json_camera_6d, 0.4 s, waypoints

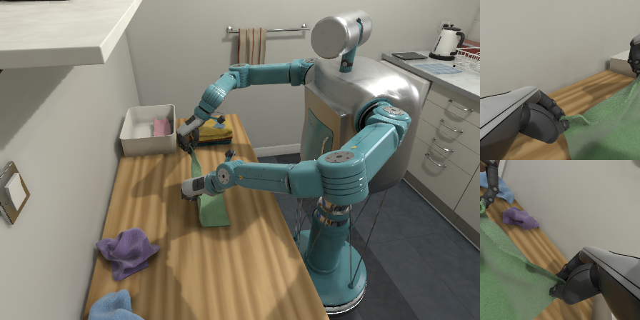R -191 -37 1123, -3 83 56, -93 18 -32, 0, tips 15 38 125, 21 48 125, 5 48 125. L -137 112 939, -7 44 90, 99 -4 10, 0, tips 19 -47 121, 21 -58 125, 5 -51 122. Base. Camera 772, 0 -83 -56
{"right": {"position": [-0.191, -0.037, 1.123], "rotation": [0.363, 0.527, -0.769, -0.931, 0.179, -0.317], "gripper": 0.000, "thumb": [0.015, 0.038, 0.125], "index": [0.021, 0.048, 0.125], "middle": [0.005, 0.048, 0.125]}, "left": {"position": [-0.137, 0.112, 0.939], "rotation": [-0.078, -0.898, 0.434, 0.994, -0.040, 0.097], "gripper": 0.000, "thumb": [0.019, -0.047, 0.121], "index": [0.021, -0.058, 0.125], "middle": [0.005, -0.051, 0.122]}, "base": [0.000, 0.000, 0.000]}

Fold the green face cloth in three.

{"right": {"position": [-0.172, -0.023, 1.139], "rotation": [0.363, 0.526, -0.769, -0.925, 0.105, -0.365], "gripper": 0.000, "thumb": [0.021, 0.079, 0.102], "index": [0.018, 0.022, 0.110], "middle": [0.005, 0.035, 0.118]}, "left": {"position": [-0.112, 0.126, 0.954], "rotation": [-0.077, -0.897, 0.436, 0.984, 0.002, 0.180], "gripper": 0.000, "thumb": [0.021, -0.074, 0.104], "index": [0.020, -0.033, 0.113], "middle": [0.005, -0.044, 0.118]}, "base": [0.000, 0.000, 0.000]}
